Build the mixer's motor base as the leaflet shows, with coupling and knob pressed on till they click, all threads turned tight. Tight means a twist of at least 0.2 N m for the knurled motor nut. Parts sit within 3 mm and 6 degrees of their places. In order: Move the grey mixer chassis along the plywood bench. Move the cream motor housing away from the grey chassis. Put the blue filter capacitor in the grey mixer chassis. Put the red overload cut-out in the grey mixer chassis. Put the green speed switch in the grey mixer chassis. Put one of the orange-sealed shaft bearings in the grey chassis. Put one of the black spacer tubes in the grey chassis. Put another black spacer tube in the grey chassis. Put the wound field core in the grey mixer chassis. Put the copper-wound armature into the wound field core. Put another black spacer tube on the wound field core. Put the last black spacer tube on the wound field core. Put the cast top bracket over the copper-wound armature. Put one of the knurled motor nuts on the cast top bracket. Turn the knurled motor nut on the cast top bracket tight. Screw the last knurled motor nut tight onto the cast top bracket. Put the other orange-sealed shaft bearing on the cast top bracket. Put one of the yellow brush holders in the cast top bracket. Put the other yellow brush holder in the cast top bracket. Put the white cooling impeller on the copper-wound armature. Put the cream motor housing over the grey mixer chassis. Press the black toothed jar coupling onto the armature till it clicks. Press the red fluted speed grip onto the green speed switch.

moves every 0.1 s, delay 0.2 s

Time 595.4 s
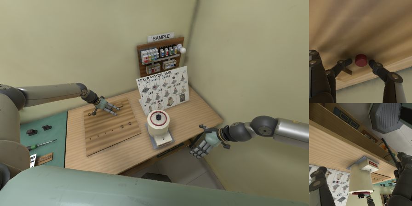C551 R558656308456588520458500409126t500409635i523590636m500590636r477590637e639557249 L401682380513595527407503537040t500530645i523400632m500472646r477400631e377565303 E507551

L500502498
Lt500497500m500503500r500498498
L500499499t500496500m500504500
Lm500505500
Lt500496500m500504500r500497497
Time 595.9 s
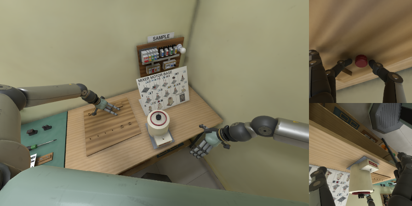C551 R558656308456588520458500409126t500409635i523590636m500590636r477590637e639557250 L401683380513595527407502537040t500530644i523400632m500472646r477400632e378566303 E507551

Lt500496500m500504500
Lm500504500
Lt500496500m500504500
L500498499t500498500m500504499
L500493499t500482493i500499499m500527488r500499499
L500487499t500469485i500502502m500545472r500501501
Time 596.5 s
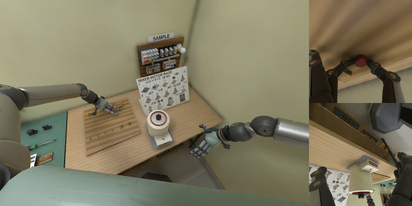C551 R558656308456588520458500409126t500409635i523590636m500590636r477590637e639557249 L401682380513595527407503537028t500525645i523400632m500479647r477401632e378566303 E507551

L500484499t500462478i500505504m500551462r500504503
L500484500t500466482i500507505m500547468r500506504
L500488499t500471486i500508505m500542475r500507505
L500493499t500477491i500507504m500535482r500507504
Lt500482494i500507504m500527488r500507504
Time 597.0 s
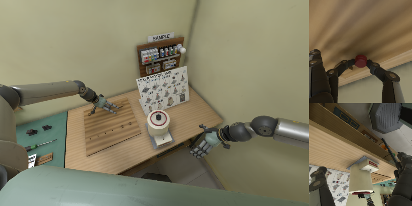C551 R558656308456588520458500409126t500409635i523590636m500590636r477590637e639557249 L401677380513595527407503537023t500522644i523406636m500481645r477406636e376563302 E507551

Lt500483494i500507504r500507504
Li500507504r500507504
Li500507504r500507504
L500496499
L500489499
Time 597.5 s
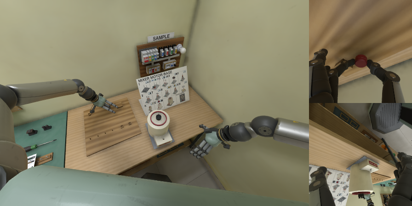C551 R558656308456588520458500409126t500409635i523590636m500590636r477590637e639557249 L401675380513595527407503537024t500523644i523417643m500481646r477416643e375562301 E507551

L500478499
L501464499
L501453499
L502448498t500481493m500528487r500500499e492476492
L507450495500499500500t500477491m500533483
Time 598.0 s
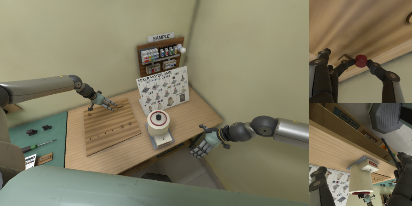C551 R558656308456588520458500409126t500409635i523590636m500590636r477590637e639557249 L401666380513595527407503537024t500523644i523421645m500481646r477421645e373558299 E507551

L520461487500498500500t500473488m500539478r500501500
L533474479499498500500t500469485m500543473
L541486475499498500500t500468483m500545470
L545493473500498500500t500473488i500501500m500539478r500503501
L545497472500498500500t500479492m500532484
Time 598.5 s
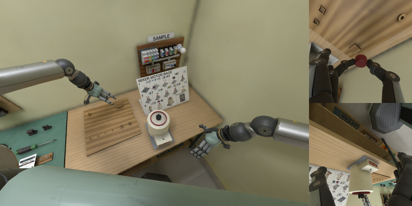C551 R558656308456588520458500409126t500409635i523590636m500590636r477590637e640557250 L409644375513595527406503535024t500522644i523421645m500481646r477422645e368549293 E507551

L545497472500498500500i500501500r500501501e509494511
L545496472499498500500t500483494i500501500m500527488e512495515
L546496473499498500500r500499500e515497518
L545497472500498499500e517497519
L545496472500498499500t500482493i500499500e522496522
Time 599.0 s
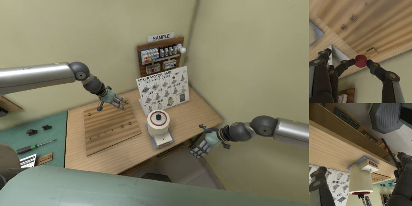C551 R558656308456588520458500409126t500409635i523590636m500590636r477590637e639557250 L434641361511596527405502531024t500523644i523423645m500481646r477424646e371547297 E507551

L545496472499498500500e528494526
L545497472499498500500
L545496473500498500500
L545496472500498499500
L545496472500497499500
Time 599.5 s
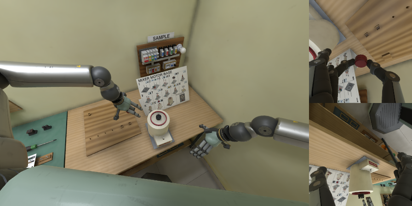C551 R558656308456588520458500409126t500409635i523590636m500590636r477590637e639557249 L458640346510596527404503527024t500523644i523422645m500481646r477423646e384545310 E507551

L545496472e553494526
L545496472500498500500e561484523
L545496471500498500500e563481518
L544497472500498499500t500481493m500528487r500499499e566478510
L545497472500498499500m500529487e565481506
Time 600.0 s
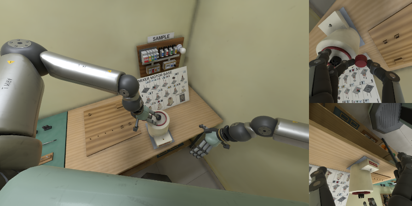C551 R558656308456588520458500409126t500409635i523590636m500590636r477590637e639557250 L483639331510596528403503523024t500523644i523422645m500481646r477423646e411541323 E507551

L544498472499497500500t500482493m500527488e564487501
L540505474e562490496
L528522482500498499500e548506497
L515536489500498499500t500480492m500529486
L505540495t500479492m500531485e515537504
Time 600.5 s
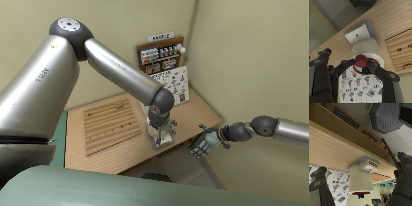C551 R558656308456588520458500409126t500409635i523590636m500590636r477590637e639557250 L507638316508596527402503519024t500523644i523422645m500481646r477422645e446531326 E507551

L499534499t500475489m500536481e504534504
L498528499t500477491i500501500m500533484r500501501
L499521498t500478491m500532484
L499513498t500482493m500527488
L499507499
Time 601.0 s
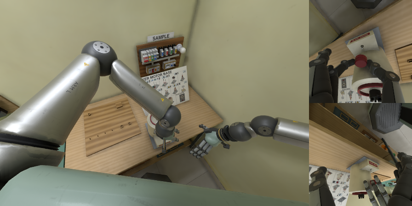C551 R557656308456588520458500409126t500409635i523590636m500590636r477590637e639557249 L511657313508596527402503517024t500522644i523423646m500481646r477422645e455546327 E507551

L499503499i500499500
Lr500499499
hold
hold
hold
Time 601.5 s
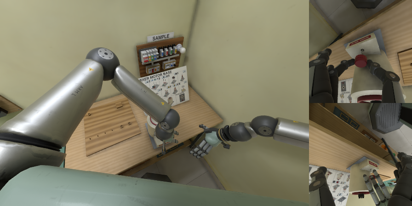C551 R557656308456588520458500409126t500409635i523590636m500590636r477590637e639557250 L511661313508596527402504517024t500522644i523423645m500481646r477423646e455550327 E507551

hold
L498499500
hold
hold
hold
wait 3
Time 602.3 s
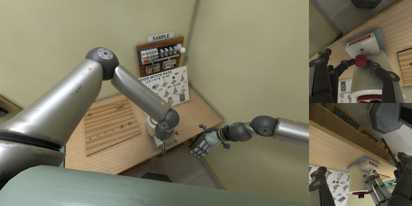C551 R557656308456588520458500409126t500409635i523590636m500590636r477590637e639557250 L511661313508596527402504517024t500522644i523423646m500481646r477422645e455550327 E507551

L498502499500499501500
L498506500499499502500
L498510500
L499512499
L499509499
L499505499
L499502499
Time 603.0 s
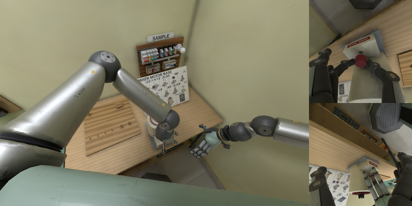C551 R557656308456588520458500409126t500409635i523590636m500590636r477590637e639557250 L511665314506596527401502516024t500522644i523423646m500481646r477422645e456553327 E507551

hold
hold
hold
L498501499
L498504499
L499505499
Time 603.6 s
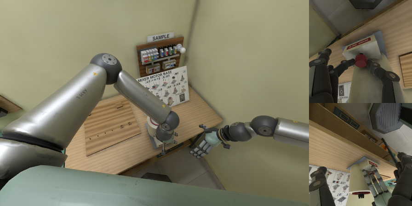C551 R557656308456588520458500409126t500409635i523590636m500590636r477590637e639557250 L511667314506596527401502516024t500522644i523423646m500481646r477422645e456554327 E507551

L499504500500501500500
L499504500
L499503499
L499502499
hold
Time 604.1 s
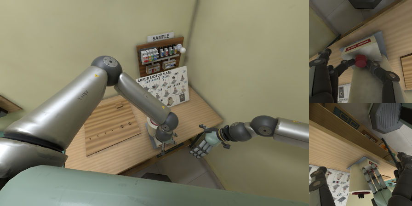C551 R557656308456588520458500409126t500409635i523590636m500590636r477590637e639557250 L511670314506596527402502517024t500522644i523423646m500481646r477422645e456556327 E507551

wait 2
L499501499
L499503499
L499506498
L499508498t500478491m500533484
L499509499t500475489m500538480
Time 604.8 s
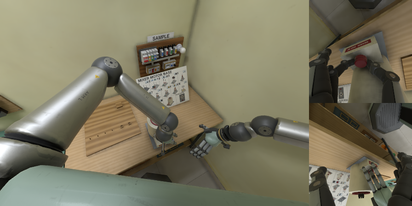C551 R558656308456588520458500409126t500409635i523590636m500590636r477590637e639557250 L511670314506596527402502517024t500522644i523423646m500481646r477422645e456557327 E507551

L499510499t500471486m500542475
L499510499t500468484m500546470
L499510499t500465481m500550465
L499511498t500464480m500551462
hold
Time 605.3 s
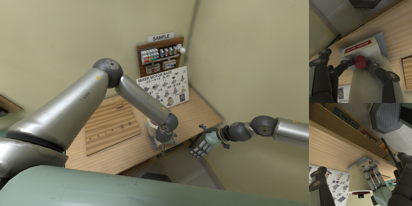C551 R558656308456588520458500409126t500409635i523590636m500590636r477590637e639557250 L511672315506596527402502517022t500521643i523423646m500481645r477422645e456558327 E507551

L499511498
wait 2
L499502499500500500500
L499503498
L499501499
L499496498
L499495498
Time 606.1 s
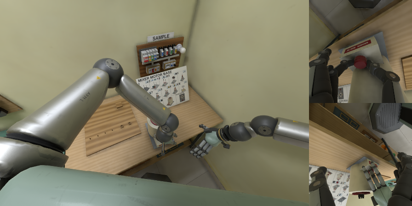C551 R558656308456588520458500409126t500409635i523590636m500590636r477590637e639557250 L511672314506596527401501517022t500521643i523423646m500481645r477422645e457558327 E507551

L499494499
hold
hold
Lt500468483m500548467r500501501
Lt500470485i500501500m500546470
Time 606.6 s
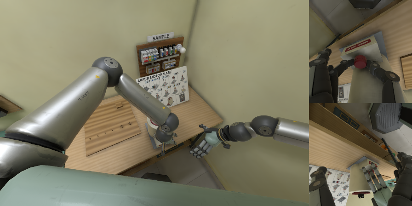C551 R557656308456588520458500409126t500409635i523590636m500590636r477590637e639557250 L510670314506596527401501517022t500521643i523423646m500481645r477422645e456557327 E507551

Lt500475489i500503501m500539478r500505502
L499500499t500480493i500504501m500532485
Lt500487496i500502501m500522492r500502501
Lt500495499i500499500m500508498r500498499
L499500499t500499499i500498499m500501500r500497499
Lt500499499i500498499m500500499
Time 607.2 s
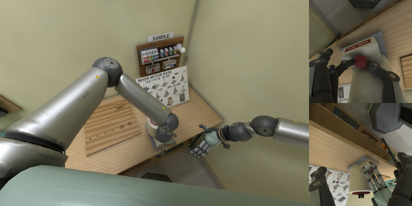C551 R557656308456588520458500409126t500409635i523590636m500590636r477590637e639557250 L510670314506596527401501517024t500522644i523426647m500480646r477426647e456557327 E507551

Lt500500499m500500499
Lt500500499
Lt500502500m500499500
Lt500502500
Lm500499500
hold
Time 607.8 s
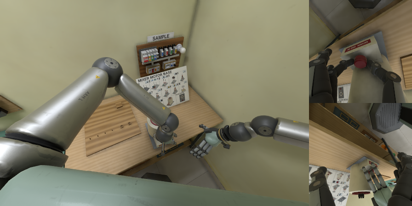C551 R557656308456588520458500409126t500409635i523590636m500590636r477590637e639557250 L510670314506596527401501517029t500524644i523424646m500478646r477423646e456557327 E507551

L499498499t500500499
L499491499t500501500i500488494m500498500r500488494
L499482499t500501501i500483491m500497500r500484491
L499468499t500502501i500481489r500484491
L499456500t500502501i500487491r500487491e495467500
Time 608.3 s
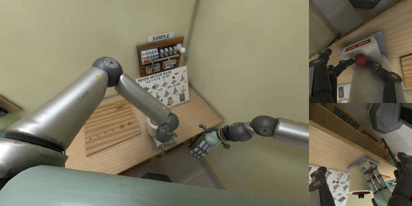C551 R557656308456588520458500409126t500409635i523590636m500590636r477590637e639557250 L511669314506596527401501517031t500525643i523421645m500476646r477421645e456556327 E507551

L499450500i500491493r500490492e492460499
L498449499499501500500t500503500i500494495m500498500r500495496
L496454499499506500500t500506500m500494500r500495495
L492464499500511499500t500509500i500498498m500491500r500496496
L483478499500515498500t500511500m500489500r500496496
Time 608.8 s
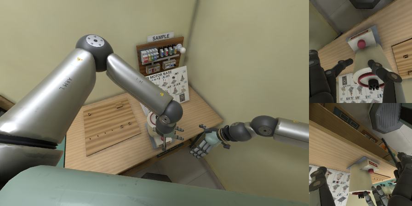C551 R557656308456588520458500409126t500409635i523590636m500590636r477590637e639557250 L510646314507596527402502518037t500528644i523400631m500474646r477403634e452539327 E507551

L474492499500517498500t500512500m500489500r500496496
L466504499501518498500t500513500m500489500r500496496
L461512498502518497500t500513500m500488500e441512497
L458516497502518497500t500513500m500488500e435518492
L458516497502518498500e430521485
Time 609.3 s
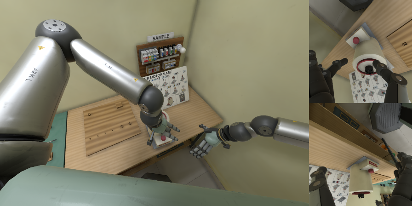C551 R557656308456588520458500409126t500409635i523590636m500590636r477590637e639557250 L500636314517596524411504544065t500542645i523398629m500459647r477402633e431533326 E507551

L459516497502517498500e427524476
L459516497503518497500r500496496e425524466
L459515497504518497500
L459515497504517497500e429529446
L460515497504517497500e436530438
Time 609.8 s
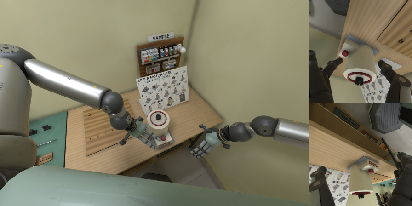C551 R558656308456588520458500409126t500409635i523590636m500590636r477590637e639557249 L479645313529593520430506571089t500554645i523398629m500448647r477402634e393545316 E507551

L461515498505517496500e448520436
L466513498505515497500r500496496e462513445
L472510499505512498500e475511455
L477508499503510498500
L483507499502507498500
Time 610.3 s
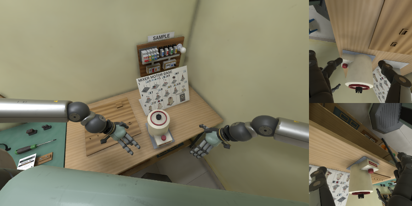C551 R558655308457588520458500409126t500409635i523590636m500590636r477590637e640557250 L459653312541590517455503589089t500554645i523398629m500447647r477403634e363556285 E507551

L488505499502504499500r500496497
L493502499501502500500
L497501499
L499500499r500496496
hold
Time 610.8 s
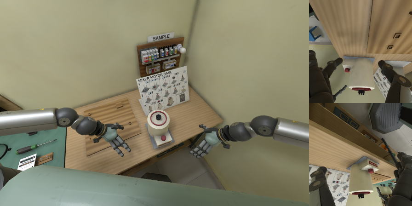C551 R558656308456588520458500409126t500409635i523590636m500590636r477590637e639557250 L451657312545588516466501594089t500554645i523398629m500447647r477402633e357558273 E507551

Lr500496497
Lr500498498
Lr500497497
hold
hold
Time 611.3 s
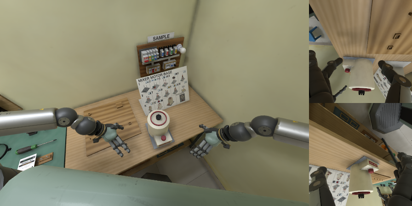C551 R558656308456588520458500409126t500409635i523590636m500590636r477590637e639557250 L450657312545588516466501594089t500554645i523398629m500447647r477399631e357558273 E507551

L501499499
hold
hold
L500500499
hold
hold
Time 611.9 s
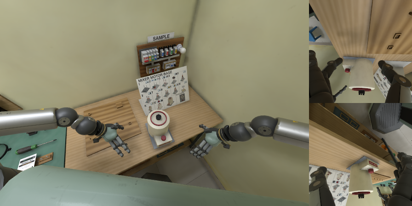C551 R558656308456588520458500409126t500409635i523590636m500590636r477590637e639557250 L451657312545588516466501594089t500554645i523398629m500447647r477397629e357558273 E507551

hold
hold
hold
hold
hold
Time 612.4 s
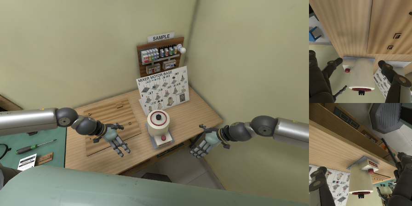C551 R558656308456588520458500409126t500409635i523590636m500590636r477590637e639557250 L451657312545588516466501594089t500554645i523398629m500447647r477397629e357558273 E507551

done
